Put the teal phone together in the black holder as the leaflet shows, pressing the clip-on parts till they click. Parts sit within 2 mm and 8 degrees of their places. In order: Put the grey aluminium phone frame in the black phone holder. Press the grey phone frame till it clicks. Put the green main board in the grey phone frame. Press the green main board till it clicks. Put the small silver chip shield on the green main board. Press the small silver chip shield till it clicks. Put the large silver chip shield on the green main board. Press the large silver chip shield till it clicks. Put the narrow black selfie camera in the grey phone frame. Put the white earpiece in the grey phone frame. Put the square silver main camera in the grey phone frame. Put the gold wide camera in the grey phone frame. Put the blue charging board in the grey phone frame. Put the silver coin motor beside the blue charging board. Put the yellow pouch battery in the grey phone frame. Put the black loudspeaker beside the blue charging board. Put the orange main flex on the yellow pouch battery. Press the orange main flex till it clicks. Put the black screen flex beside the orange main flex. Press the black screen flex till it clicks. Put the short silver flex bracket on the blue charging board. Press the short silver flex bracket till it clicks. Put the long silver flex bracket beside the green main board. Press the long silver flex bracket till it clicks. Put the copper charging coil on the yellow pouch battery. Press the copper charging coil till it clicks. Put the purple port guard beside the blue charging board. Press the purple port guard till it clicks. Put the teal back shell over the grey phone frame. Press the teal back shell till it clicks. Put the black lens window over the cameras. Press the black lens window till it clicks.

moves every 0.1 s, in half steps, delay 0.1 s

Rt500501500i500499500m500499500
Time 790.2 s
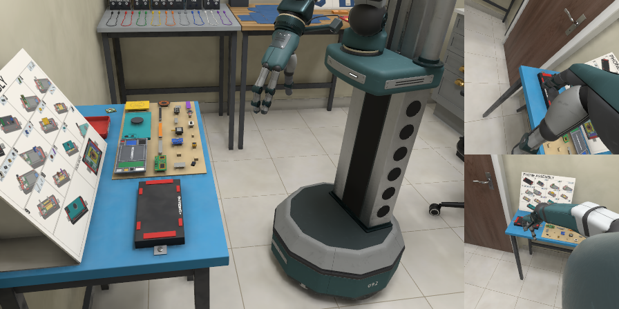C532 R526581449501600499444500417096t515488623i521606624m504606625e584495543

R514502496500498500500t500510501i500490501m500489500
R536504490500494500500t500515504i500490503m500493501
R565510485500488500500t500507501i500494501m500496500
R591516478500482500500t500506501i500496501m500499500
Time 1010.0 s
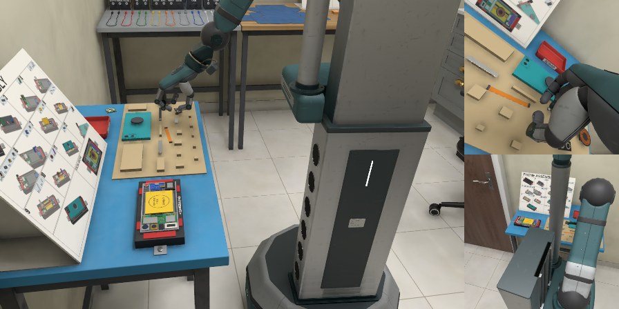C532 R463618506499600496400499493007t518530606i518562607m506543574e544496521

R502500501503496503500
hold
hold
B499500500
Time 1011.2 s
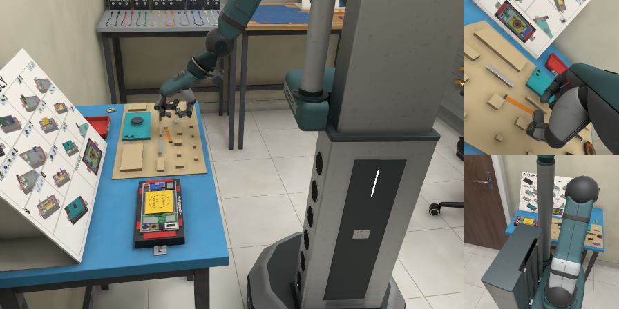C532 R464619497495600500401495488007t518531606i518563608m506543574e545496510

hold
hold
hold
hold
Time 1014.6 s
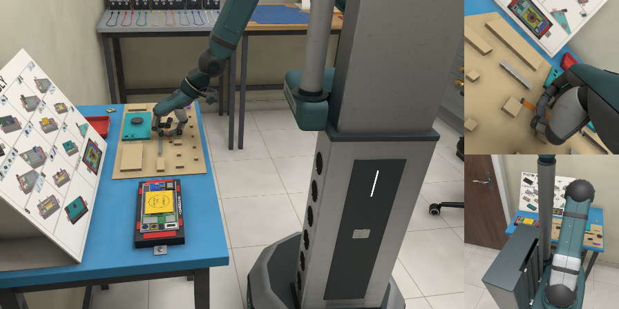C532 R459630492496600500401496484000t518540606i520551608m506543570e535503507

R514464517500504500500t500493501i499510500m500500502
R525474533500506500500t500492502i498511500m500500502
R525486533500506500500t500494500m500500502
R514494517m500500502
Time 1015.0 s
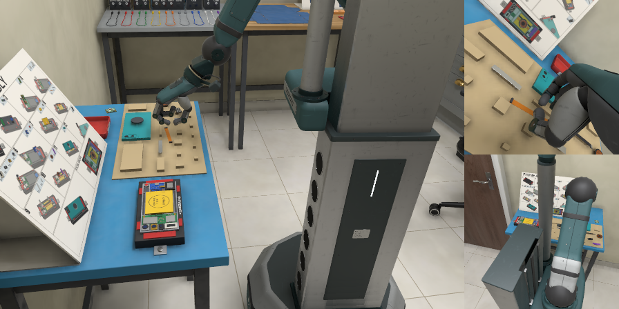C532 R463622495495600500401495487002t518534607i518559608m506543572e542498509

hold
hold
R490512491501498498500
R481526480501496498500
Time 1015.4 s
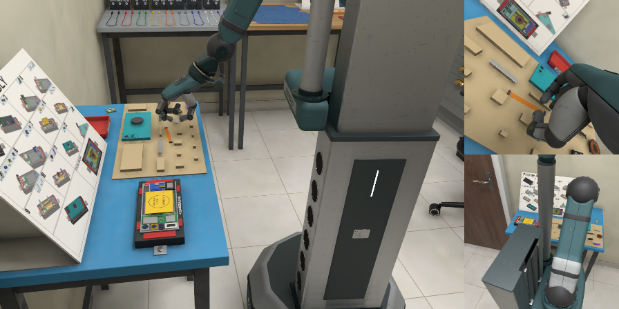C532 R464622497495600500401495488007t518531606i518563608m506543574e543497510

R477538472500496500500
R481540473500496500500
R488532484500496500500
R495520494
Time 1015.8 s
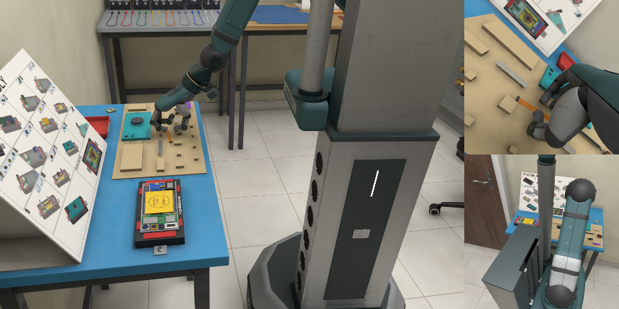C532 R460629493496600500401496485007t518531606i518563608m506543574e536502507

R501510498
hold
R500500500
Rt500505500i501495500
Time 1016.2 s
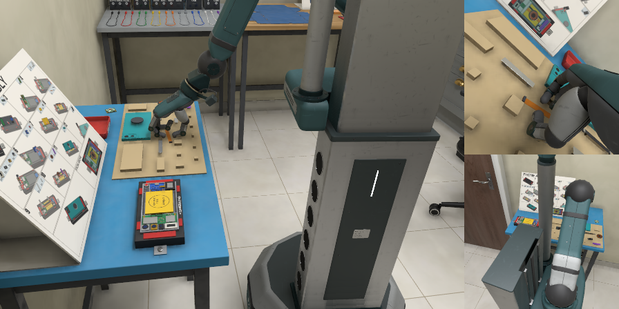C532 R460632492496600500401496484007t518531606i518563608m506543574e534504507

hold
Ri501495500
Ri500495500
Rt500501500i500495500
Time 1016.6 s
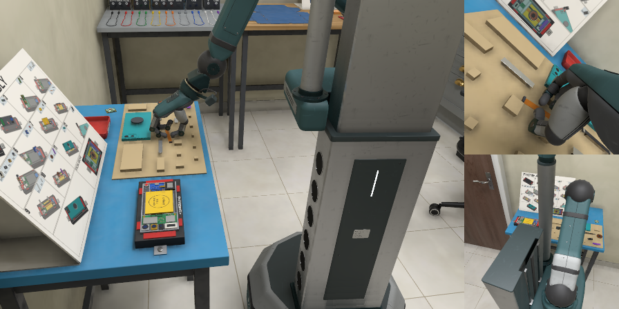C532 R460631492496600500401496485000t518536607i519558608m506543574e534504507

Rt500501500i500495500
Rt500502500i501495499
Rt500503500m500501501
Rt500504500
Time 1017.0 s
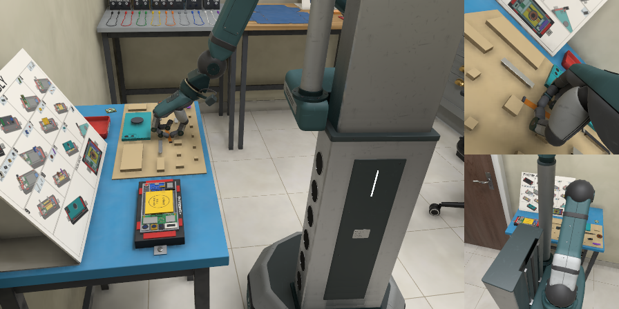C532 R460631492496600500401496484000t518538607i519552608m506543574e534504507

Rt500504500i500499500
Rt500500499
Rt500502498i500497498m500500498
Rm500500497
R500498500m500500497
R500486500m500500497
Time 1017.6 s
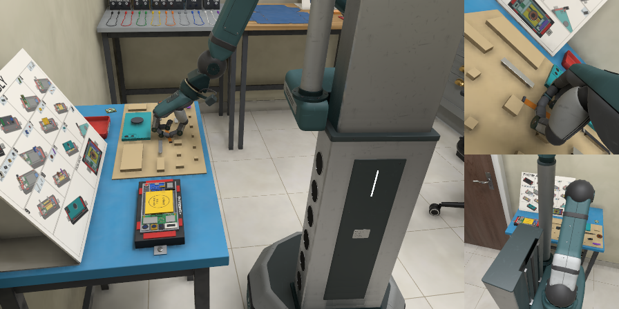C532 R460631492496600500401496485000t517540606i519551607m506544573e534504507

R502470501i500498499
R505462504500502500500t501500500i500501500m500500499
R509462511t500495500i499507500m500500502
R518470524500506500500t500492501i498511500
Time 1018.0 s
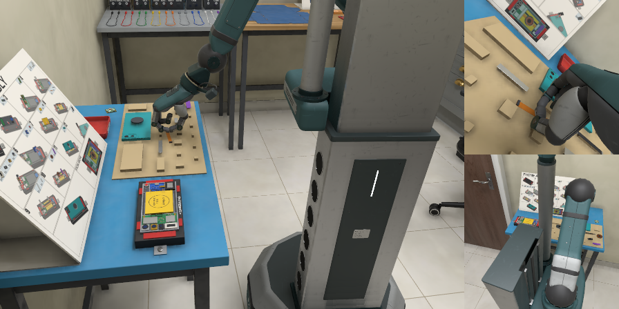C532 R460626492496600500401496485000t517539606i519551607m506544570e537501507

R527478536500508500500m500500502
R521490525t500496500m500500502
Ri500502500m500500502
R499500502
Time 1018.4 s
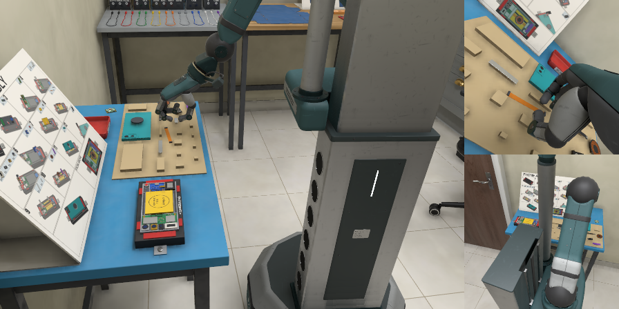C532 R464622497496600499401496489006t517532607i518562608m506544573e543497510

hold
hold
hold
R491512489500498500500
